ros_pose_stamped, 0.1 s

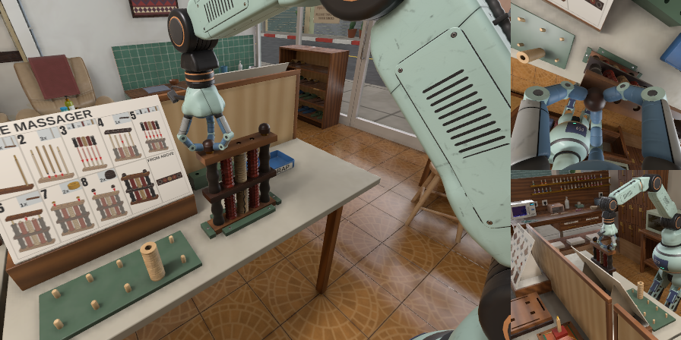R 553 82 1077, 0 0 -100, -9 -100 0, 25, tips 0 -22 132, 17 11 131, -17 11 132. Base. Camera 31 322 1360, 69 -50 -53, -59 -80 -2
pose: {position: {x: 0.5527, y: 0.0816, z: 1.0770}, orientation: {x: 0.999, y: -0.048, z: -0.002, w: 0.002}}
gripper: {position: 0.0253}
thumb: {thumb_x: 0.0000, thumb_y: -0.0218, thumb_z: 0.1319}
index: {index_x: 0.0168, index_y: 0.0105, index_z: 0.1310}
middle: {middle_x: -0.0173, middle_y: 0.0108, middle_z: 0.1318}
base: {forward: 0.0000, left: 0.0000, turn_left: 0.000}

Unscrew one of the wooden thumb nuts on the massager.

pose: {position: {x: 0.5527, y: 0.0830, z: 1.0780}, orientation: {x: 0.979, y: 0.204, z: -0.001, w: 0.002}}
gripper: {position: 0.0105}
thumb: {thumb_x: 0.0000, thumb_y: -0.0049, thumb_z: 0.1199}
index: {index_x: -0.0032, index_y: -0.0025, index_z: 0.1140}
middle: {middle_x: 0.0047, middle_y: -0.0032, middle_z: 0.1128}
base: {forward: 0.0003, left: 0.0000, turn_left: 0.000}
